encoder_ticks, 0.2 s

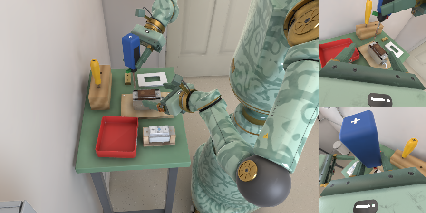R joints 92 25 -115 106 19 -24 -94, 486 64 225, 42 75 -51, 86 -50 -3, 42. L joints 41 60 -88 131 -17 -50 -81, 395 132 156, 77 -49 -41, -54 -84 1, 96. Torso joints 399. Base. Camera 323 740 769, 7 -67 -74, -99 -12 2
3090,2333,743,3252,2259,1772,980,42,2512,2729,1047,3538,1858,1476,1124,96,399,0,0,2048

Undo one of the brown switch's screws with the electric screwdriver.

3065,2333,748,3240,2238,1775,977,31,2500,2744,1035,3529,1840,1503,1121,96,399,0,0,2048
